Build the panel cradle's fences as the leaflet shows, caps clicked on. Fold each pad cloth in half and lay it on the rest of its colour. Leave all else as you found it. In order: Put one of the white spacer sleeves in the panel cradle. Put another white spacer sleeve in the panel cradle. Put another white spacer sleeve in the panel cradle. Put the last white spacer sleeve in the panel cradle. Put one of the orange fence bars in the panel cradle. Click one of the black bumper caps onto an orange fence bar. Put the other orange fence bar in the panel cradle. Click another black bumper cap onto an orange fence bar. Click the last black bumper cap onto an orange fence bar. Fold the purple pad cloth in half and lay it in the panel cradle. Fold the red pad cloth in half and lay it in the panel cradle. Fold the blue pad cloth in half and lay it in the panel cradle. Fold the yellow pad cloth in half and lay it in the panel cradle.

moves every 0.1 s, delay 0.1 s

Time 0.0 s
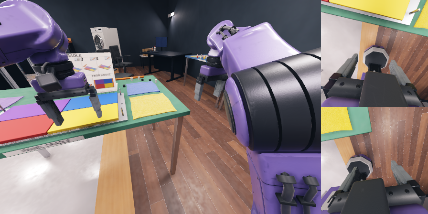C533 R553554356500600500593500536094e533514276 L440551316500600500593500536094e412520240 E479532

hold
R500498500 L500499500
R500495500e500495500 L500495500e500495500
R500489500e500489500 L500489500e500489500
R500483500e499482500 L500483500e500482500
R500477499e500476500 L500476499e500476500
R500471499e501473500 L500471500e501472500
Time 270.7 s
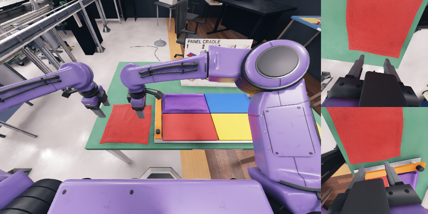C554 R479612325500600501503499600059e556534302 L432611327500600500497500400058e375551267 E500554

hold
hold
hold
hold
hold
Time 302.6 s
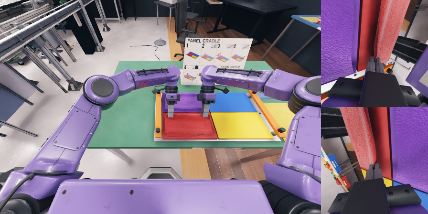C554 R563628327500578437500563578005e602552296 L515628327500578437500437422006e455561309 E500554

L500500500
hold
hold
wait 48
R500499502 L500499502
R500498505 L500497504
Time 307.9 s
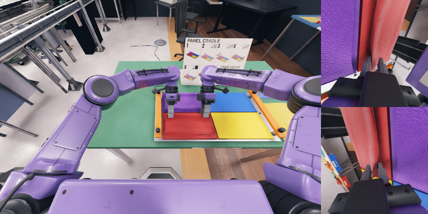C554 R563628327500577436500564577022e602552296 L515628327500578437500437422022e455561309 E500554

R500495509 L499494508
R500492512501500500500 L499491511
R500489513503500500500 L499488514502500500500
R500486513506500500500 L500485513505500500500
R501483512508500500500 L500482512508500500500e497488499
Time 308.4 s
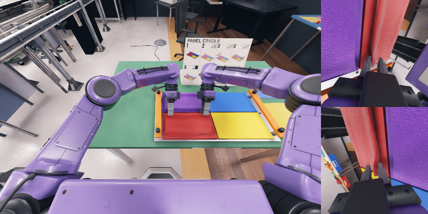C554 R563626330500578437500563578022e600551297 L515626330500578437500437422022e457562308 E500554

R501481511510500500500 L500480510510500500500
R500481508510500500500 L500480509510500500500
R500481507510500499500 L499482507509500500500
R499484504508500500500 L500485505508500500500
R500487503506500500500e507496493 L500488503506500500500
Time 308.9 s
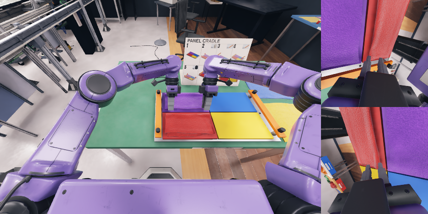C554 R563619334500585447500553585022e602547294 L515619335500585447500447415022e455556308 E500554

R500491502504500500500 L500491502
L500495501502500500500
hold
R499499500
hold
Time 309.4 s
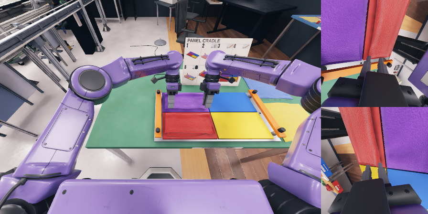C554 R563615335500588452500548588022e604545292 L515616335500587451500451413022e454552307 E500554

hold
hold
R502499503502500500503 L501499503503500500503
R503498506505500500509 L503497507505500500509
R506496512509501500500 L505495513509500500500
R508494516513501500510 L508494517513501500510
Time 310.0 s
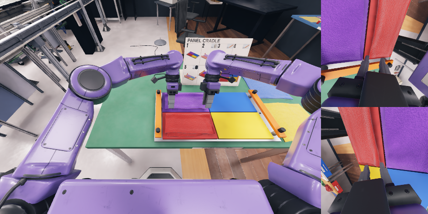C554 R563615336500588453500547588031e604545292 L515615336500588453500453412031e454551306 E500554

R511491522517501500500 L511492524517501499500
R512490527520501500509 L513490528520501499509
R513488530522501500500 L514488532522501499500
R513488530523501500507 L514488533523501500507
R513489528521501500500 L513488531522501500500
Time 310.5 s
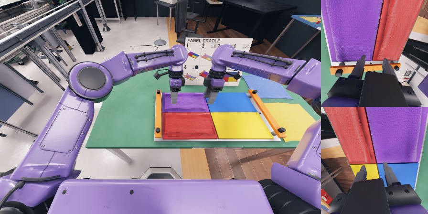C554 R567612344500596473502527596050e608545288 L519612345500596473499473404050e457548305 E500554

R512490525519501500503 L511489527520501500503
R509492520515501500500e511505491 L509491521516501499500
R507493515512501499500 L507494516512501499500
R504496509 L504496510
hold
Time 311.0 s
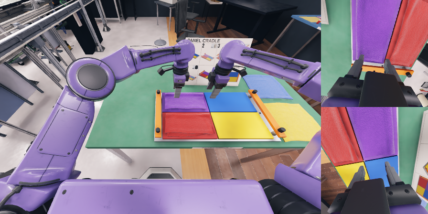C554 R571609354500600496503504600060e613545283 L524608355500600497497497400060e460543302 E500554

R500499502
hold
hold
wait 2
B500500497
B500500491
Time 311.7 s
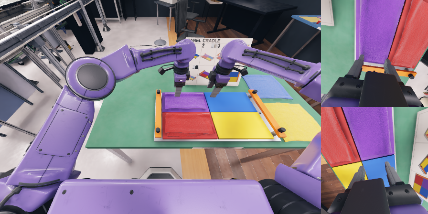C554 R572608355500600500503500600060e614545283 L524608356500600500497500400060e461543302 E500554

B500500483
B500500475
R502500499 B500500468
L501500500 B500500461
B500500455
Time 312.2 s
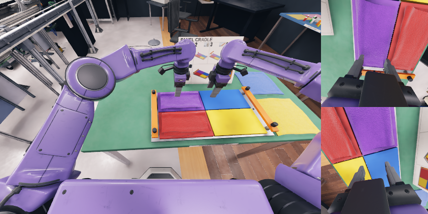C554 R572608355500600500503500600060e614545283 L524608356501600500497500400060e461543302 E500554

B500500449
L501499499 B500500443
R501500499 B500500438
L501499499 B500500433
B500500428
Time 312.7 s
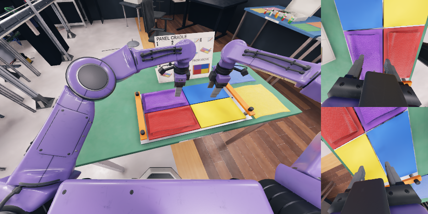C554 R572608355500600500503500600060e614545282 L524608356500600500497500400060e461543302 E500554

L501500500 B500500423
B500500420
B500500417
R501499499 B500500414
B500500411
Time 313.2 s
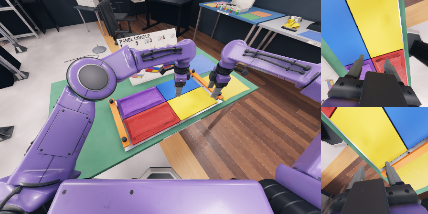C554 R572608354500600500503500600060e614546282 L525608356500600500497500400060e461543302 E500554

B500500410
B500500409
B500500409
B500500409
B500500410
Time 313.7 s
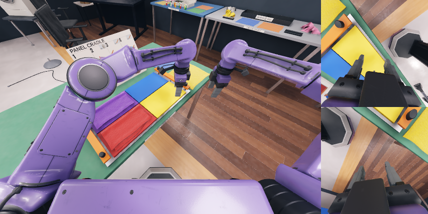C554 R572608354500600500503500600060e616546278 L525608356500600500497500400060e464543303 E500554

B500500411
B500500413
B500500415
R499500500 B500500418
B500500422
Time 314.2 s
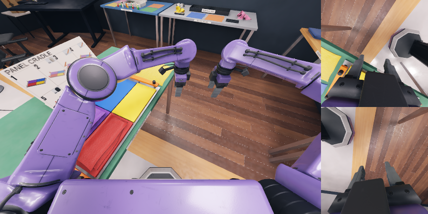C554 R572608354500600500503500600060e614546282 L525608356500600500497500400060e461543302 E500554

B500500427
B500500432
B500500436
R499499500 B500500442
B500500448
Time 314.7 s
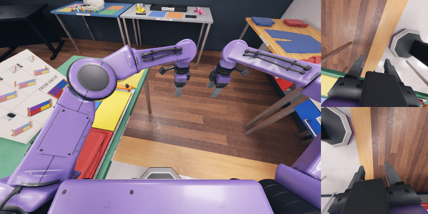C554 R572608354500600500503500600060e614546282 L525608356500600500497500400060e461543302 E500554

B500500454
L498500500 B500500460
R499500500 B500500467
B500500474
R498500501 B500500481
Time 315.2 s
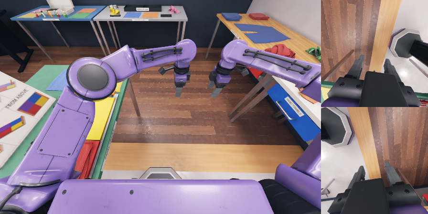C554 R572608355500600500503500600060e614545282 L524608356500600500497500400060e461543302 E500554

B500500488
L498499500
B505500499
B513500501
B522500501
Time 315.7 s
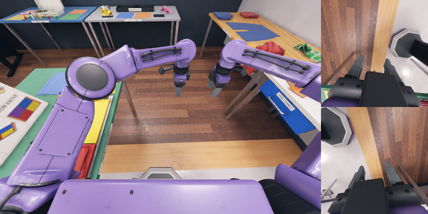C554 R572608355500600500503500600060e614545283 L524608356500600500497500400060e461543302 E500554

L500502503 B531500500
B540500500
B547500500
B554500500
L500501501 B560500499
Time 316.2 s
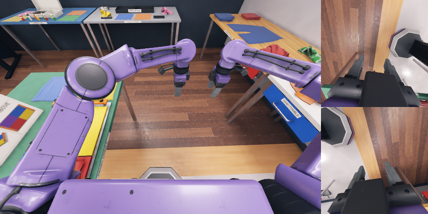C554 R572608355500600500503500600060e614545283 L524608356500600500497500400060e460543302 E500554

B566500499
B569500499
B573500499
B575500499
B576500499
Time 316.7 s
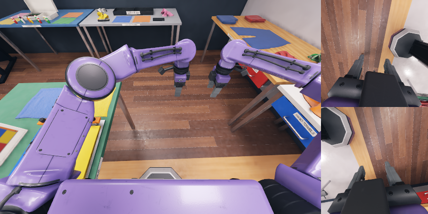C554 R572608355500600500503500600060e614545283 L524608356500600500497500400060e461543302 E500554

B575500499
B574500499
B572500499
B568500499
B564500499
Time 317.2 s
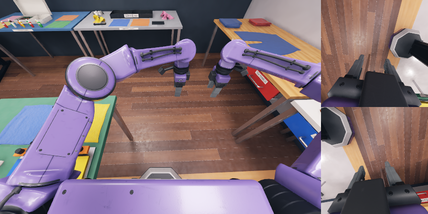C554 R572608355500600500503500600060e614545282 L524608356500600500497500400060e461543302 E500554

B558500499
B552500499
B544500500
B536500500
B528500500
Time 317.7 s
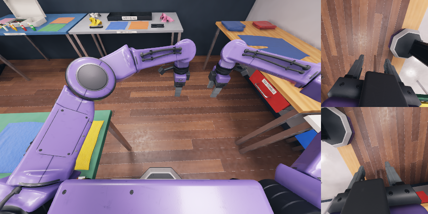C555 R572608355500600499503501600060e614545282 L524608356500600500497500400060e461543301 E500554

B519500500
B510500500
B503500502
B501500507
B502500514
